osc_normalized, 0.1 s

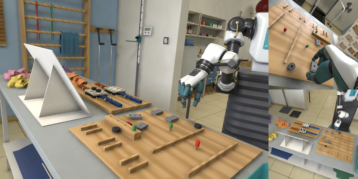R 534 -284 91, 0 -1 -100, 82 -57 1, 24, tips 15 20 124, 15 74 125, 6 43 74, -10 40 66, -22 40 59. Base. Camera 1288 -152 315, -87 -44 -24, -46 88 7

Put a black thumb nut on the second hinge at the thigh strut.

[0.002, 0.003, 0.000, 0.000, 0.000, 0.000, 0.50, 0.000, 0.000, 0.000, 0.000, 0.000, 0.000, 0.000, 0.000, 0.000, 0.000, 0.000, 0.000, 0.000, 0.000, 0.000, 0.056, 0.113, -0.025]
